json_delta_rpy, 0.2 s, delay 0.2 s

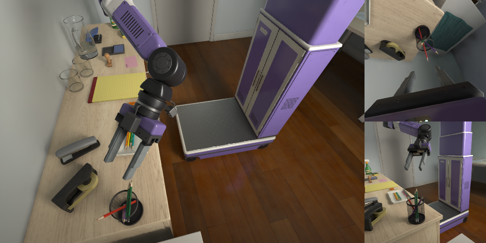R 630 678 244, 58 50 -64, -66 75 0, 60. Camera 512 894 649, -11 -62 -78, -98 19 -1

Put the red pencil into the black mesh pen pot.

{"done": true}
